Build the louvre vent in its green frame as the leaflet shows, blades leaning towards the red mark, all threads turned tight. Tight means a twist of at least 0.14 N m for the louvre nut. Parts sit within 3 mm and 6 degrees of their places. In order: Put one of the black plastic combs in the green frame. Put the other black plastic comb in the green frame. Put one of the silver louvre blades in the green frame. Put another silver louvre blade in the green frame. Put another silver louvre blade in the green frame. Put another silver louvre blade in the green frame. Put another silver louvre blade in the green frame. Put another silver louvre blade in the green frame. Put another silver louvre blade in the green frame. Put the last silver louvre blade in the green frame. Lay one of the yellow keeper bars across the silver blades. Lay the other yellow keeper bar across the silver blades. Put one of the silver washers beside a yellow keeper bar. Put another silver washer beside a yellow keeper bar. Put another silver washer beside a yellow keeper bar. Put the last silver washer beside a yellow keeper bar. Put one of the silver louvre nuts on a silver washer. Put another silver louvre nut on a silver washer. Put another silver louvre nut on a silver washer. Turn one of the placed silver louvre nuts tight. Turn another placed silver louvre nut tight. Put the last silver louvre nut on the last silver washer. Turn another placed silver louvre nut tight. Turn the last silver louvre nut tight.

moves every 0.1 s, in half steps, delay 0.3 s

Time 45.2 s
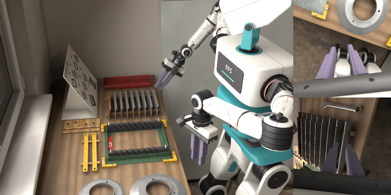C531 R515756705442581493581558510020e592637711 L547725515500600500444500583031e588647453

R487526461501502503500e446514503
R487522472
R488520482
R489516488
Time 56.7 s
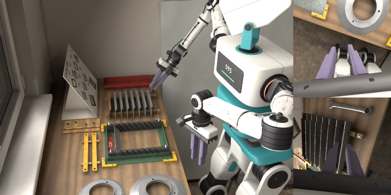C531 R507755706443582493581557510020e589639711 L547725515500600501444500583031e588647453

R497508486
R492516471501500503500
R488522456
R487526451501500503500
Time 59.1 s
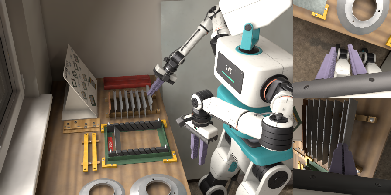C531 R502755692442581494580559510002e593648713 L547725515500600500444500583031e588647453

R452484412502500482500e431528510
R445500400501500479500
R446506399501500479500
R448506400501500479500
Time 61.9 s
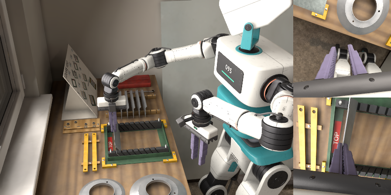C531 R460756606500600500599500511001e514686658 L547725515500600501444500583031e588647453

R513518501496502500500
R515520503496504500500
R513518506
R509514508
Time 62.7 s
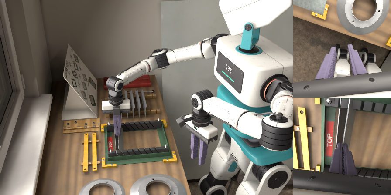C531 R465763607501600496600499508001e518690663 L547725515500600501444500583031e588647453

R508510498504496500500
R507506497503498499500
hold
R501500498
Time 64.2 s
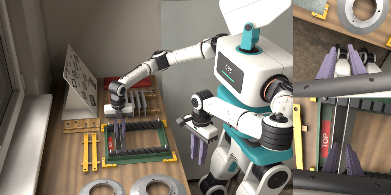C531 R467765607501600500599499511019e517691661 L547725515500600501444500583031e588647453

R520462561500500512500
R531484592497500515500
R538494608496500517500
R537496612498498518500
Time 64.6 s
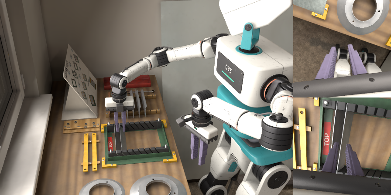C531 R468756609498600500599502511019e518687667 L547725515500600501444500583031e588647453

R538496610498498518500
R538496610498500518500
R538494610498500518500
R538494610497500519500
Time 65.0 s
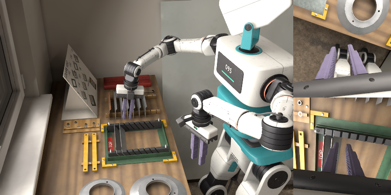C531 R476753635483599498598517512019e538679697 L547725515500600501444500583031e588647453

R538494610497500519500
R538494610498500518500
R538494610498500518500e595416516
R538492610497500519500
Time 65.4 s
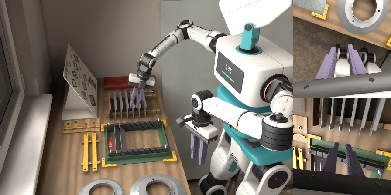C531 R485752659468595496594532511019e561661711 L547725515500600501444500583031e588647453

R538492610499500521500
R536494609499500521500
R533504600498500518500
R530512586497500515500
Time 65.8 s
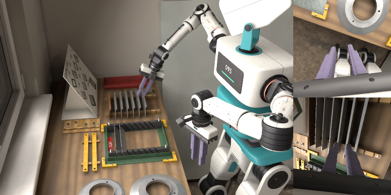C531 R492751680456590495589544511019e576648713 L547725515501600501444500583031e588647453

R517522554499500509500
R506528523
R500520504
hold
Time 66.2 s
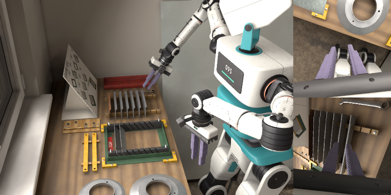C531 R500752704444583493582556510019e583637711 L547725515500600501444500583031e588647453

hold
hold
R495506485499500502500
R492514468500500504500
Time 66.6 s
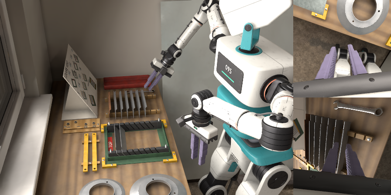C531 R500756705444582493582557510019e583640712 L547725515500600501444500583031e588647453

R489522455498500506500
R486524448498500506500
R483524456500500504500
R483520468501500503500
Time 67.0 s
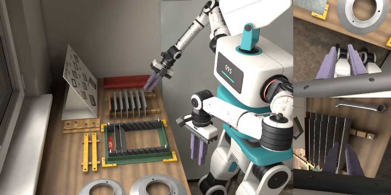C531 R499758701442581493580559510019e590651714 L547725515500600501444500583031e588647453

R485518479
R487516487
R493510496
R498504499
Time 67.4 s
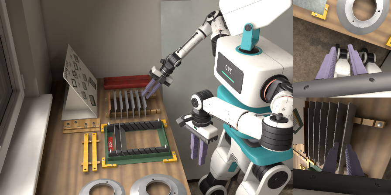C531 R496763692440579493579561509019e591662715 L547725515500600501444500583031e588647453

hold
hold
R500500500500500500480
hold
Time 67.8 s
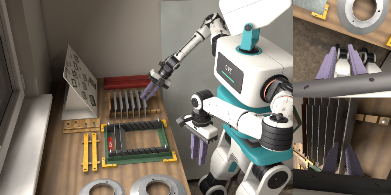C531 R494765691440579493579561509019e590663715 L547725515500600501444500583031e588647453

hold
hold
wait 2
R500496500
R501484498
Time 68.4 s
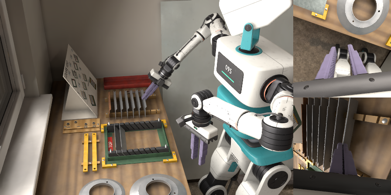C531 R494765691440579493579561509001e590663715 L547725515500600501444500583031e588647453

R501468498
R500450500
R498436499
R494426484500500496500e512458496
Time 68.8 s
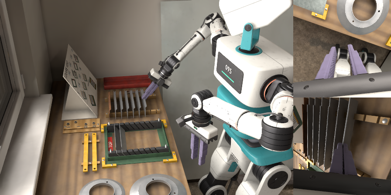C531 R495762691440579493579561509001e591660715 L547725515500600500444500583031e588647453

R484426461501500491500
R473456428501500487500
R464490401501500479500
R457504389502500475500
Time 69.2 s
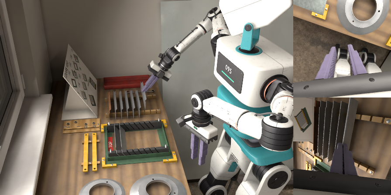C531 R494750690441580493580560509001e593653714 L547725515500600500444500583031e588647453

R459506387502500475500
R460506388502500478500
R460506388502500478500
R460506388504500476500
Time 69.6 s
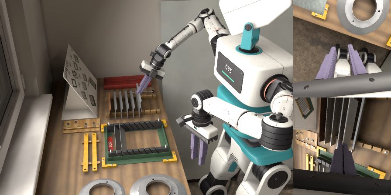C531 R486745667456589495589545510001e568660713 L547725515500600500444500583031e588647453

R460504388504500476500e372528425
R461504387501500477500
R460502388501500477500
R460504388504500476500
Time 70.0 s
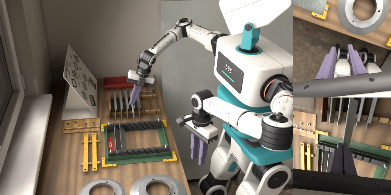C531 R478747642473596497595528511001e539668700 L547725515500600500444500583031e588647453

R462506392502500478500
R470512409501500484500
R477520435500500488500
R487528465
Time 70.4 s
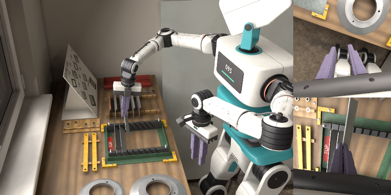C531 R470747621489599499599511511001e522671682 L547725515500600500444500583031e588647453

R495530490
R497520501
R499506502500500500500
R500500500
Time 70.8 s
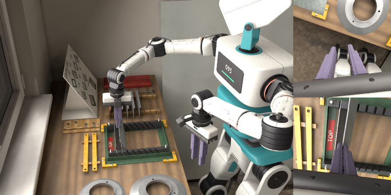C531 R466752606500600500599500511001e514676663 L547725515500600500444500583031e588647453

hold
hold
R504504500
R506508502
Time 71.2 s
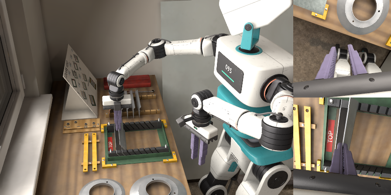C531 R466754606500600500599500511001e513676663 L547725515500600501444500583031e588647453

R508510503498500499500
R508512503e501498506
R511514502496502500500
R512514500494504498500
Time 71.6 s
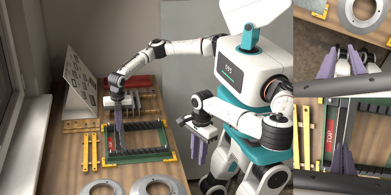C531 R467755606500600500599500511001e514677664 L547725515500600501444500583031e588647453

R513518501494504498500
R515522503
R513518506
R510512507
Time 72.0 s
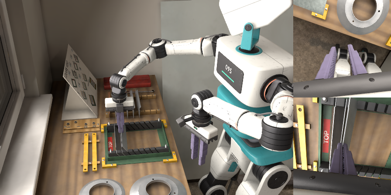C531 R469759607501600496600500509001e515678667 L547725515500600501444500583031e588647453

R509512504
R509512501
R508512498504496500500
R509512497507494500500
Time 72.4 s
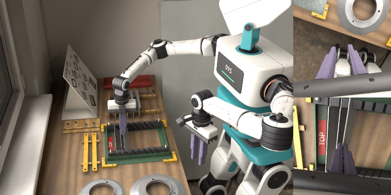C531 R472763608500600496600500509001e516679669 L547725515500600501444500583031e588647453

R508510498
R506506499503498499500
hold
R501500498
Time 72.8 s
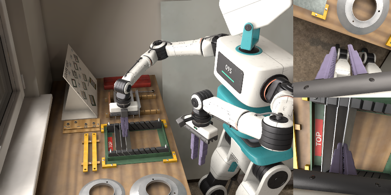C531 R473765607500600499599500511001e516680667 L547725515500600501444500583031e588647453

hold
hold
R500500500502500501519
hold
hold
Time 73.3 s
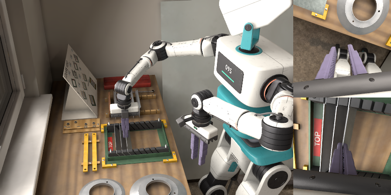C531 R474766607500600500599500512001e516680667 L547725515500600501444500583031e588647453

R500500500
hold
hold
R500490500
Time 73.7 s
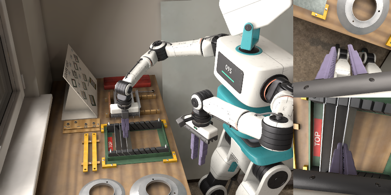C531 R474766607500600501599500512020e516680666 L547725515500600501444500583031e588647453

R500474500
R502458508499500502500
R505444525500500504500
R512452555499500509500
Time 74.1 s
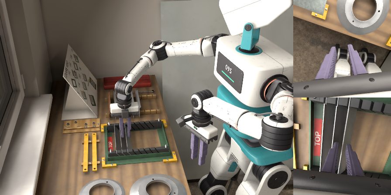C531 R474763607500600501599500512020e516679667 L547725515500600501444500583031e588647453

R517474592497500515500
R522492614497500519500e577476609
R524496621498500522500e592470607
R524494621499500521500
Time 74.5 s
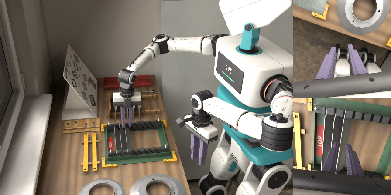C531 R475754616494600500599506512020e519675675 L547725515500600501444500583031e588647453

R523494622499500521500
R523496622499500521500
R525494623499500521500
R525494623499500521500
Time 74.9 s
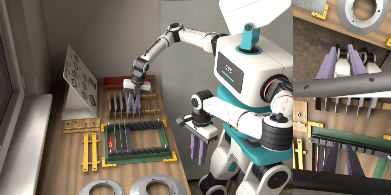C531 R481753646475597497596525511020e544668703 L547725515500600501444500583031e588647453

R523494622498500522500
R523494622498500522500e608462517
R523492622498500522500
R523496615497500519500
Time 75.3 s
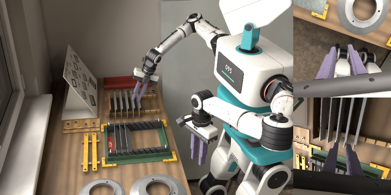C531 R486751673460591495591540511020e570659713 L547725515500600501444500583031e588647453

R523504608498500518500
R517516585499500516500e533486497
R508528546
R500526514
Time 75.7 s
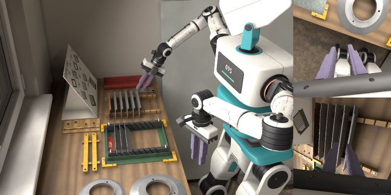C531 R490751698446584493584554510020e587651714 L547725515500600501444500583031e588647453

R501514503
hold
R500500500
hold
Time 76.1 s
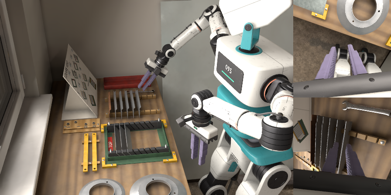C531 R491755704443582493581557510020e587652714 L547725515500600501444500583031e588647453

hold
R497506486501500503500
R493516470500500504500
R491524456500500504500
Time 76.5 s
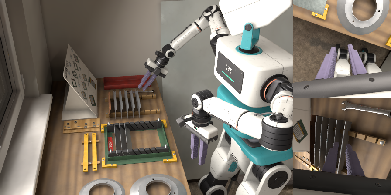C531 R491756704443582493582557510020e587652714 L547725515500600501444500583031e588647453

R488526449498500506500
R485524457
R486520470501500503500
R488520482
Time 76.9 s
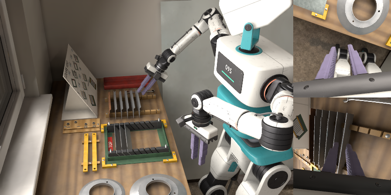C531 R490760696440580493579560510020e586658715 L547725515500600501444500583031e588647453

R490518486
R494510494
hold
R500500500
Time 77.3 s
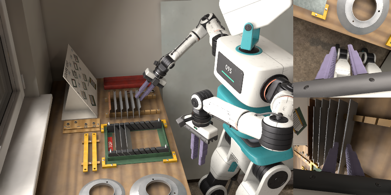C531 R487764691439579493579561510020e583664715 L547725515500600501444500583031e588647453

hold
R500502500500500500480
hold
hold
hold
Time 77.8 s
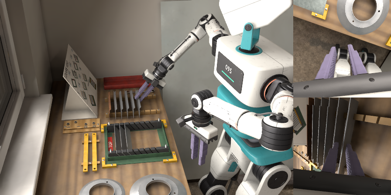C531 R487765691439579493579561510020e582664715 L547725515500600501444500583031e588647453

hold
hold
R500496500
R500484500
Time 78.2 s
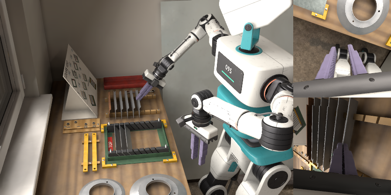C531 R487765691439579493579561510002e582664715 L547725515500600501444500583031e588647453

R500470500
R500454500e523484501
R499440497e529480500 Le500496500
R496426488499500497500e525476497
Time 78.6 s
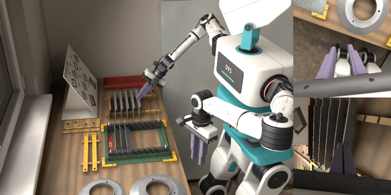C531 R487762691439579493579561510001e584662715 L547725515500600500444500583031e588647453

R495424471500500493500
R487450435501500487500
R481486404501500479500
R475504388502500475500
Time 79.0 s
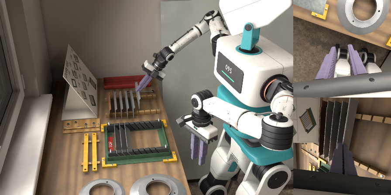C531 R486747687441581493580559509001e589658715 L547725515500600500444500583031e588647453

R476506387502500475500
R478506386504500476500
R479506389504500476500
R478506386502500475500e372512443
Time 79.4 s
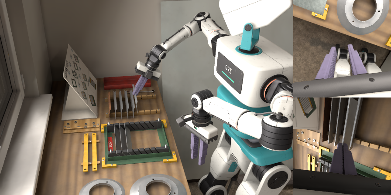C531 R482745665457590495589544510001e567662713 L547725515500600500444500583031e588647453

R478504386502500475500e376506427
R479502389504500476500e387508417
R480506387502500475500
R479506389502500475500
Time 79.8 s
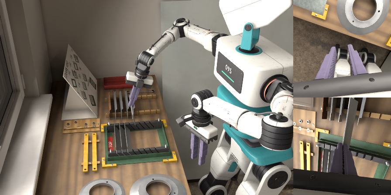C531 R478747640474597497596526511001e539665700 L547725515500600500444500583031e588647453

R480504394502500478500
R486512415502498482500
R491522440500498488500
R495530468499500494500
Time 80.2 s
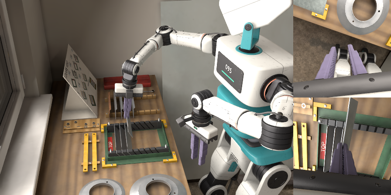C531 R474748616493600500599507511001e519668677 L547725515500600500444500583031e588647453

R498528489
R498516499
hold
R499500502
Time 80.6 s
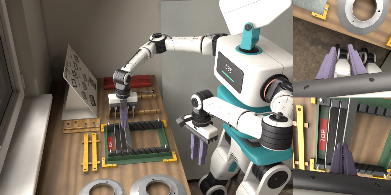C531 R472753607500600500599500512001e514671668 L547725515500600500444500583031e588647453

hold
R500500500
hold
R500502500501500498500
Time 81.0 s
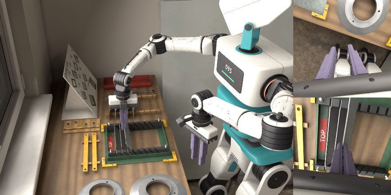C531 R472754607499600500599501512001e515672668 L547725515500600501444500583031e588647453

R503506499e498496496
R507508500499502497500
R507508500
R509512501497502498500
R512516500496504500500
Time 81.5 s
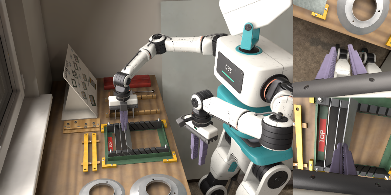C531 R473755607501600500599499511001e514672667 L547725515500600501444500583031e588647453

R513518501496504500500
R514520504496504500500
R514520504
R510514507
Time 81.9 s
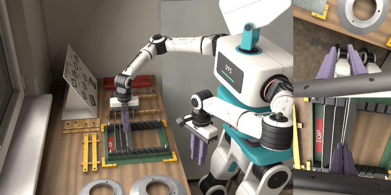C531 R475758607501600498600499509001e515673669 L547725515500600501444500583031e588647453

R507512507
R509512504
R510512499503498499500
R511512498507496500500
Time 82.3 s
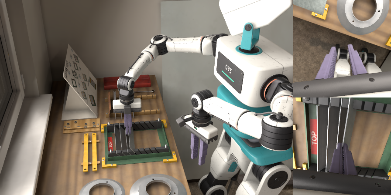C531 R478762609501600496600499508001e517675672 L547725515500600501444500583031e588647453

R509512497507496500500
R507508497504496500500
R504504498
hold
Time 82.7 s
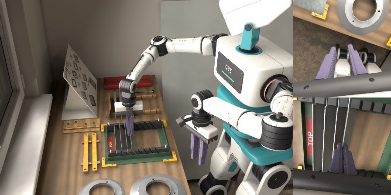C531 R480765608501600500599499510001e516676670 L547725515500600501444500583031e588647453

hold
hold
R500500500500500500519
hold
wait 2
